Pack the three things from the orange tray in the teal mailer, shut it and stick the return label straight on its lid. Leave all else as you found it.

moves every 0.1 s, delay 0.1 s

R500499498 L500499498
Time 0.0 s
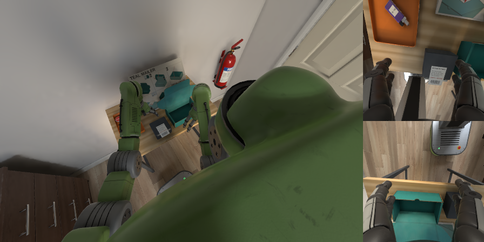C561 R524665338500600500421500439126t518426647i518574647m482574647r482426647e534629266 L446665342500600500579500561126t518574647i518426647m482426647r482574647e451617266

L499499498
L498499497 B501499499
L497499495 B502498498
L496499493500499500500 B502497496
R500500500 L495500492 B503496495
L494500490500499500500 B504495494
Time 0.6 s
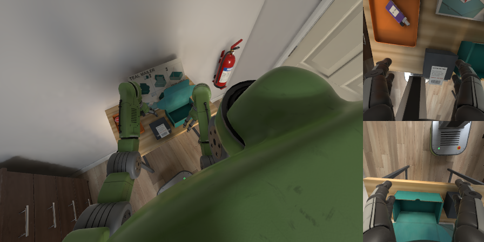C561 R524665338500600500421500439126t518426647i518574647m482574647r482426647e534629266 L445665341500600500579500562126t518574647i518426647m482426647r482574647e451618265

L493499489500498500500 B505494494
L491500488 B505493493
L491500485500498500500 B505492491
L490499484500498500500 B506492490
L489499482500498500500 B507491490
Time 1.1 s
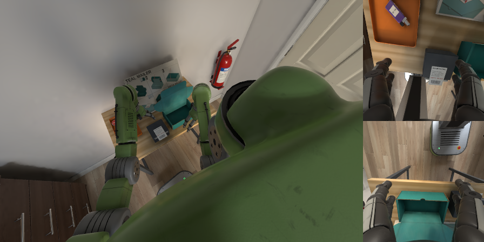C561 R524665338500600500421500439126t518426647i518574647m482574647r482426647e534629266 L441665335500600500577500564126t518574647i518426647m482426647r482574647e450621260

L488499481500498500500 B508490489
L488500480499498500500 B508489488
L487500480499497500500 B509489487
L487500478500497500500 B509488486
L486500477500497500500 B509487486
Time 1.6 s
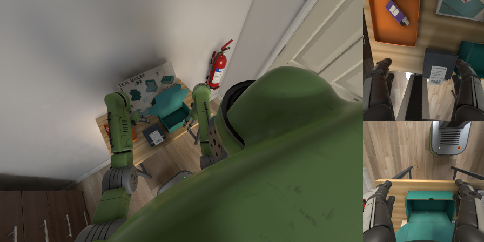C561 R524665338500600500421500439126t518426647i518574647m482574647r482426647e534629267 L436665327500600500575500566126t518574647i518426647m482426647r482574647e448623254

L486500475499497500500 B509487485
L486499475499497501500 B510487485
L486499474499497500500 B511486484
L486500474500497500500 B511486484
L486501474500497500500 B510486484
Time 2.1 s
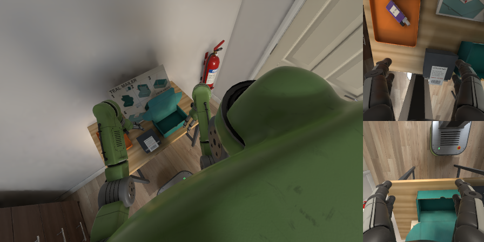C561 R524665338500600500421500439126t518426647i518574647m482574647r482426647e534629267 L427664314500600500570500571126t518574647i518426647m482426647r482574647e446626243

L486500473499497500500 B510486484
L487499472499496500500 B511485484
L488499472 B511485484
L487500473499497500500 B510486484
L488500473499497500500 B510486485
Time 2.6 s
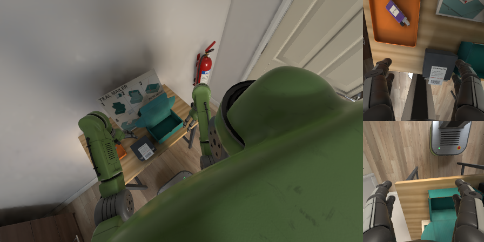C561 R524665338500600500421500439126t518426647i518574647m482574647r482426647e534629266 L420665300500600501566499575126t518574647i518426647m482426647r482574647e447627232

L489500473500496500500 B510487485
L489500473500497500500 B510487485
L489500474499497501500 B510487485
L490500475499497501500 B510487486
L491500477500497500500 B509488487
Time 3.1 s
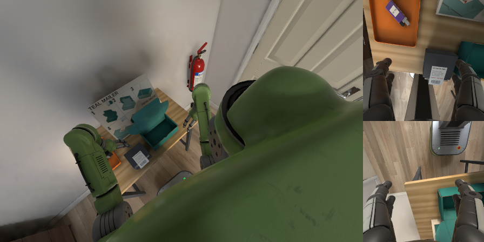C561 R524665338500600500421500439126t518426647i518574647m482574647r482426647e534629267 L414665286500600501562499579126t518574647i518426647m482426647r482574647e449627222

L492500477500498500500 B508489487
L493500477499498500500 B508489488
L493500479499498500500 B508490489
L493500481500498500500 B507491489
L494500483500498500500 B506492490
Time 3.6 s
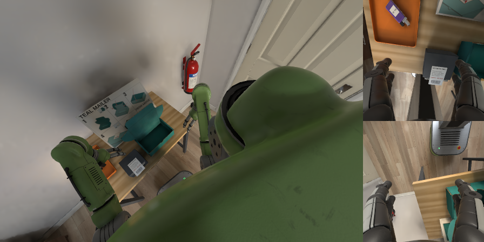C561 R524665338500600500421500439126t518426647i518574647m482574647r482426647e534629267 L410665275500600500558500581126t518574647i518426647m482426647r482574647e451627215

L495500484499498500500 B506492491
L496499486 B505493493
L497499488500499500500 B504494494
L498500489500499500500 B504495495
L498500490500499500500 B503496495
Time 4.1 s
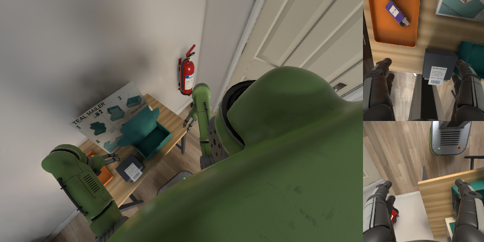C561 R524665338500600500421500439126t518426647i518574647m482574647r482426647e534629266 L407665268500600500556500583126t518574647i518426647m482426647r482574647e454626211

L498500493500499501500 B502497496
L499500495
L500500497
hold
hold
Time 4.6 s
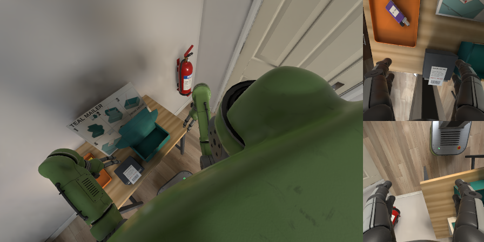C561 R524665338500600500421500439126t518426647i518574647m482574647r482426647e534629266 L406665265500600500555500584126t518574647i518426647m482426647r482574647e455627210

hold
hold
R488499508501486502500t500502500i500499500m500499500r500501500 L488504499500494500500t500498500i500502500m500502500r500498500
R476499517502472503500t500507500i500493500m500493500r500507500e497497517 L476509499500488500500t500493500i500507500m500507500r500493500e491499509
R470499522502465504500t500512500i500488500m500488500r500512500e496494521 L469512499500485500500t500488500i500512500m500512500r500488500e488498511
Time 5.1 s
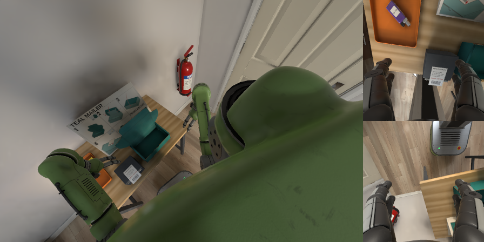C561 R522665339499600500425500434126t518427647i518573647m482573647r482427647e533629268 L404665265500600500553500585126t518573647i518427647m482427647r482573647e454627211

R470498522502465504500t500511500i500489500m500489500r500511500e495494523 L469511499500484500500t500489500i500511500m500511500r500489500
R470498522502464504500t500508499i500490499m500490499r500510499e494495524 L469511498500484501500t500491500i500511500m500511500r500489500
R470497521503464504500t500506500i500489500m500489500r500511500e493492523 L470511498500485501500t500494500i500511500m500511500r500489500
R470497521502465505500t500505500i500489500m500489500r500511500 L471511498501485501500t500496500i500511500m500511500r500489500
R470497521501465505500t500506500i500488500m500488500r500512500 L471511498501485501500t500495500i500511500m500511500r500489500
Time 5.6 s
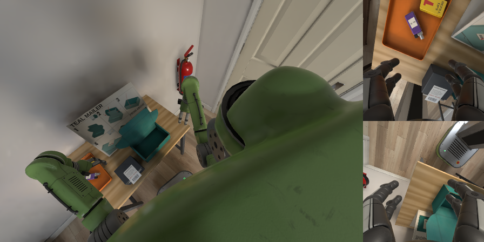C561 R508664349493600500473498404101t518441647i518558647m482558647r482442647e531626280 L390671265500600500530500596101t518559647i518442647m482442647r482558647e446629217

R470498521500465505500t500507500i500489500m500489500r500511500e488494533 L471511498500485501500t500493500i500511500m500511500r500489500
R471498522500465505500t500508500i500489500m500489500r500511500e486490532 L470510498500485501500t500492500i500511500m500511500r500489500
R470498522499465505500t500508500i500488500m500488500r500512500e485488534 L471511499500485500500t500491500i500512500m500512500r500488500e489503505
R470497522499465505500t500509500i500488500m500488500r500512500e491492521 L470511498500485500500t500491500i500505500m500505500r500495500e479500509
R470497522499465505500t500509500i500488500m500488500r500512500 L470510498500485500500t500491500i500505500m500505500r500495500
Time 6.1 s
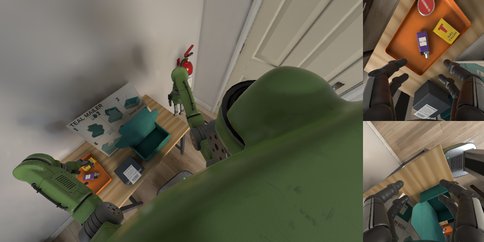C561 R492663361487599493536498407073t518452647i518541647m482541647r482459647e524621297 L375677264500600500503500600074t518549647i518459647m482459647r482541647e436630222

R473498520499467504500t500509500i500488500m500488500r500512500 L473509498500486501500t500492500
R482497513500479503500t500512500i500487500m500487500r500513500 L483505499500490501500t500498499i500505499m500505499r500495499
R494499504500492501500t500512500i500494500m500494500r500506500 L494502499t500490498i500518496m500518496r500482496
Rt500512500i500494500m500494500r500506500 L501499498t500496500i500501500m500501500r500499500
Rt500509500i500498500m500498500r500502500 Lt500492499i500507499m500507499r500493499
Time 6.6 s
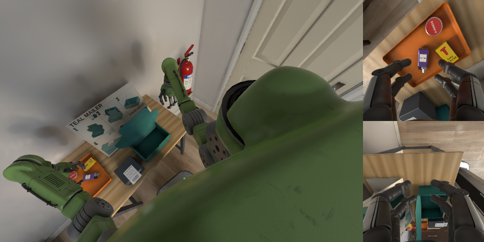C561 R480662369487598483577499436036t518469647i518522647m482522647r482478647e518616309 L363681263501600500480501598050t518536646i518470646m482470646r482530646e429629225

Rt500506498i500488496m500488496r500512496 Lt500501501i500491502m500491502r500509502
Rt500502500i500499500m500499500r500501500 Li500494501m500494501r500506501
Rt500502499i500497499m500497499r500503499 L502508501500501500500t500505501i500492501m500492501r500508501
Rt500509497i500490496m500490496r500510496 L506522501t500503500
Rt500501501i500503501m500503501r500497501 L510531500501502501500
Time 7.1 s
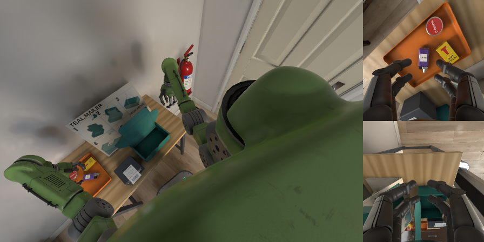C561 R479662370487598484577500436021t518479646i518516646m482516646r482484646e517616310 L362682264500600500481500598051t518534647i518467647m482467647r482533647e428630225

Rt500500501i500501500m500501500r500500501 L510532500501502501500
Rt500497502i500508503m500508503r500492503 L508527499
L505522499
L502518500t500494500i500506500m500506500r500494500
L501516500t500489500i500511500m500511500r500489500
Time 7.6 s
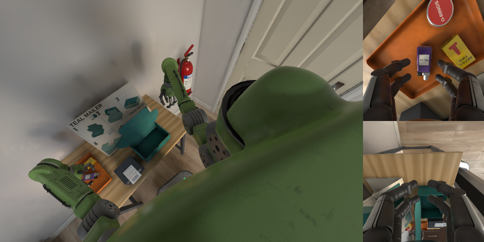C561 R479662370487598484577500436021t518481646i518517646m482517646r482483646e517616310 L366697264500600500483500599054t518535647i518465647m482465647r482535647e432635224

L500512499t500488500i500512500m500512500r500488500
L501506499t500492500
Lt500495499i500508498m500508498r500492498
L501500499t500490497i500516495m500516495r500485495
Lt500483494i500524491m500524491r500476491
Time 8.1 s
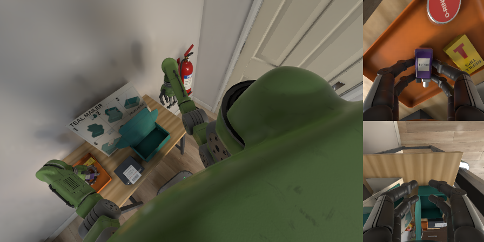C561 R480662370487598484577500436022t518481647i518518647m482518647r482481647e517616310 L366702264500600500483500599031t518523647i518476647m482476647r482523647e432636224

Lt500483494i500524491m500524491r500476491
Lm500523491
hold
hold
L501499499
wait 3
L502483499
L504469499500499500500
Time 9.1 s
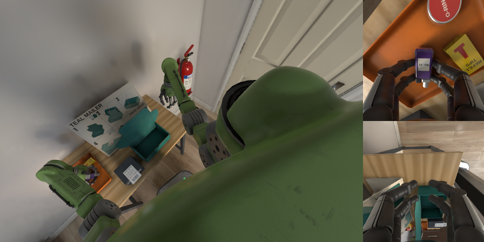C561 R480662370487598484577500436022t518481647i518518647m482518647r482481647e517616310 L367702264500600500483500599028t518522646i518478646m482478646r482522646e433636224

L511467501500492500500
L519475502500483500500
L526482504500477500500
L530487505500474499500
L531489505500472499500
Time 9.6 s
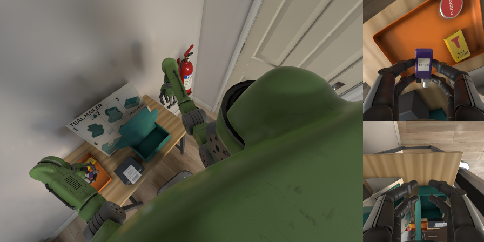C561 R480662370487598484577500436022t518481647i518518647m482518647r482481647e517616310 L375689265499600501459499591028t518522646i518478646m482478646r482522646e438635222

L531490505501472499500
L531490505501472499500
L531490505500472499500
L531489505500473499500
L531490505500473499500
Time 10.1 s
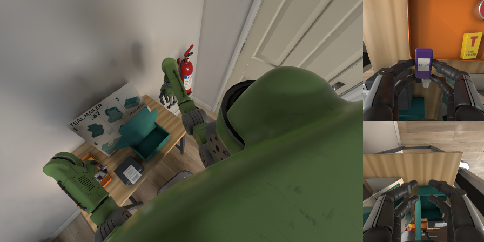C561 R479662370487598484577500436022t518481647i518518647m482518647r482481647e517616310 L391683268499600501420499559028t518522646i518478646m482478646r482522646e447637217

L531491506501473499500
L530492508501473499500
L529493510500473499500
L528495512500473499500
L528497514501472499500
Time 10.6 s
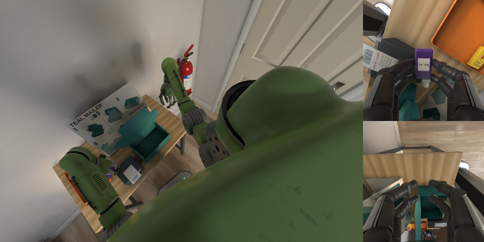C561 R479662370487598484577500436022t518481647i518518647m482518647r482481647e517616310 L406679273499600501401498514028t518522646i518478646m482478646r482522646e452638213

L527497516501472499500
L526498518500473499500
L526499519500473499500
L526499519501472500500
L526499519501472500500
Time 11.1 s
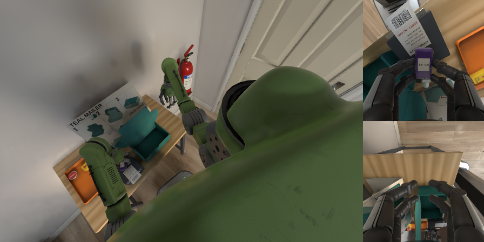C561 R479662370487598484577500436022t518481647i518518647m482518647r482481647e517616310 L420679282498600501406499465028t518522646i518478646m482478646r482522646e453640215

L525499519501473499500
L525499520501474499500
L527499524501477499500
L528499528501482499500
L530500535501490499500
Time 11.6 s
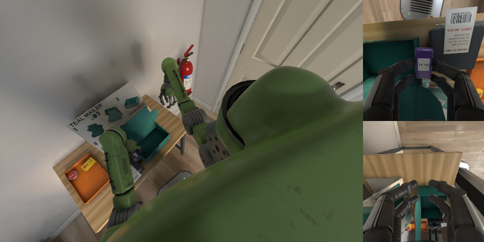C561 R479662370487598484577500436022t518481647i518518647m482518647r482481647e517616310 L434679294498600501431499427028t518522646i518478646m482478646r482522646e452641221

L531501540
L532501543
L531501544
L531500544
L529500541
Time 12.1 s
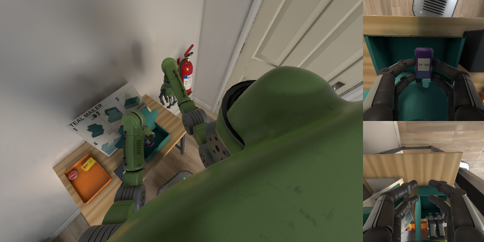C561 R479662370487598484577500436022t518481647i518518647m482518647r482481647e517616310 L450680316498600501436499423028t518522646i518478646m482478646r482522646e454639239

L519499525
hold
hold
hold
L499499499
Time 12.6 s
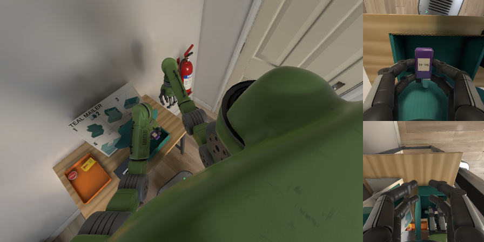C561 R479662369487598484577500436022t518481647i518518647m482518647r482481647e517616309 L456680324498600502436500424028t518522646i518478646m482478646r482522646e456636248

L500502500
L499514500
L498528500500499500500
L498536499
L498535499
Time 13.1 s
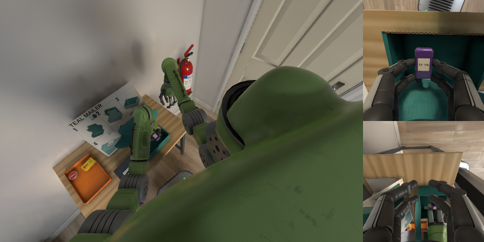C561 R479662370487598484577500436022t518481647i518518647m482518647r482481647e517616309 L456688325498600501436500423028t518522646i518478646m482478646r482522646e456637248

L498527498
L499519498
L499515499
R500499498 L500513499t500487495i500518494m500517494r500483494
L500507499t500496499i500506499m500506499r500494499
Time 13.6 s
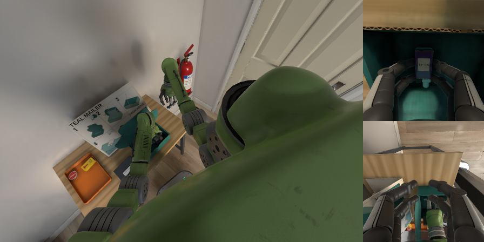C561 R479662370487598484577500436022t518481647i518518647m482518647r482481647e517616310 L455700325498600501436500423028t518522646i518478646m482478646r482522646e456638247

L500502498t500501500i500499500m500499500r500501500
Lt500501500i500499500m500499500r500501500
Lt500502500i500499500m500499500r500502500
Lt500502500i500498500m500498500r500502500
Lt500505500i500495500m500495500r500505500
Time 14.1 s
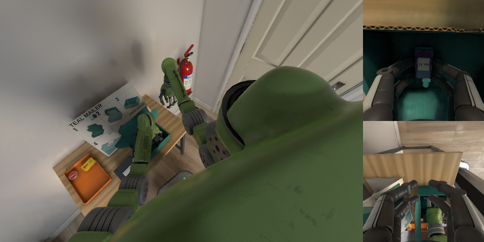C561 R479662369487598484577500436022t518481647i518518647m482518647r482481647e517616309 L455702325498600502436500423033t518525647i518475647m482476647r482524647e456638246

hold
hold
hold
Lr500501500
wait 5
L499499498
hold
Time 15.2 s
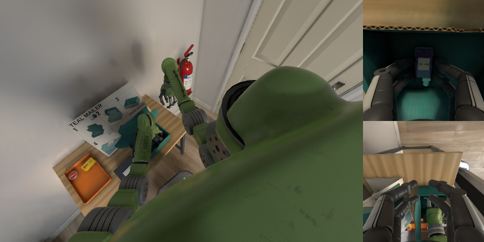C561 R479662369487598484577500436022t518481647i518518647m482518647r482481647e517616310 L455702325498600502436500423043t518529647i518471647m482471647r482529647e456638246

hold
hold
L500477499
L499455498
L496445493
L491451485
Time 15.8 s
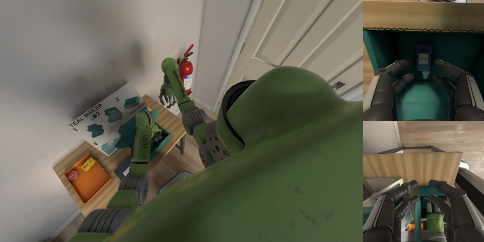C561 R479662369487598484577500436022t518481647i518518647m482518647r482481647e517616309 L455693325498600502436501423043t518529647i518470647m482471647r482529647e456638246

L482468472
L474485460
L469496452
L468499451
L466500453
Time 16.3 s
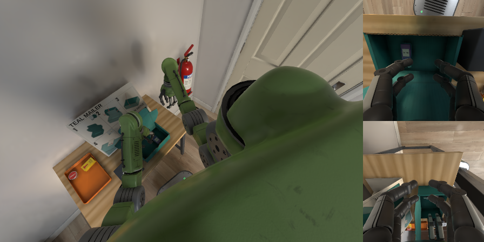C561 R479662369487598484577500436022t518481647i518518647m482518647r482481647e517616309 L445678310498600503436501423043t518529647i518470647m482471647r482529647e453640235

L464500456499501500500
L459500461498511500500
L455501467498522501500
L451501471499528501500
L449500474499529501500t500503500i500497500m500497500r500503500
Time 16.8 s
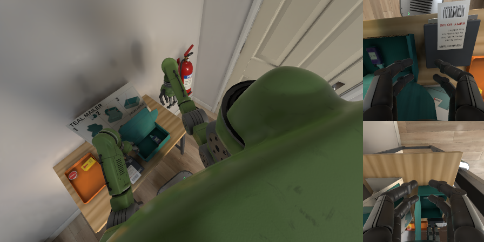C561 R479662370487598484577500436022t518481647i518518647m482518647r482481647e517616310 L425678290499600502425501434043t518529647i518470647m482471647r482529647e451641220

L448500477499529501500t500504500m500496500
L447501480499530501500i500497500r500503500
L445501487499530501500
L444500494499530501500
L444501499499529501500
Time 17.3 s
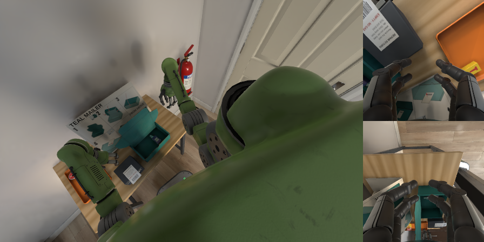C561 R479662370487598484577500436022t518481647i518518647m482518647r482481647e517616310 L398679280501600502402501480049t518533647i518468647m482467647r482532647e445638222

L444501502500529502500
L444501503500529502500
L444501504500529501500
L444501504500529501500
L448501503500527501500
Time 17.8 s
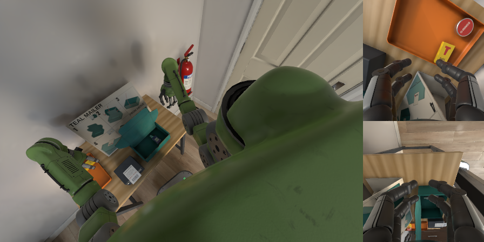C561 R479662370487598484577500436022t518481647i518518647m482519647r482481647e517616310 L369680281501600500405501532050t518533647i518467647m482467647r482533647e427632232

L466500501501518502500
hold
L500498499
L502497499500500501500
hold
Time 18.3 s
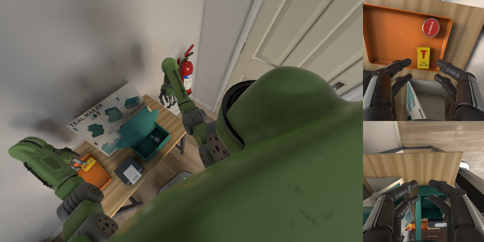C561 R480662369487598484577500436022t518481647i518518647m482519647r482481647e518616309 L355681282500600500417500555050t518533647i518467647m482467647r482533647e418627236

L500500500
hold
L500502500t500503500i500497500m500497500r500503500
L501514500500501500500
L502528500500502500500r500503500
